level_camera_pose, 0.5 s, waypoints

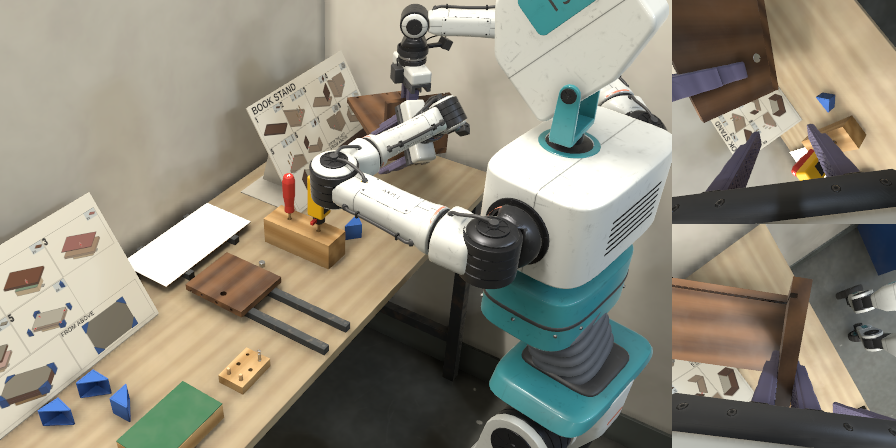R 171 885 1597, 0 100 0, 27 0 -96, 16. L 104 886 1482, -45 68 58, 19 71 -68, 75. Base. Camera 1947, 0 59 81, 100 0 0
R543721649500600500527500404016 L526722620455568558519571432075 B500500500

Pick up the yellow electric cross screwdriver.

R543720649500600502527502404000 L514721614456577546582555486075
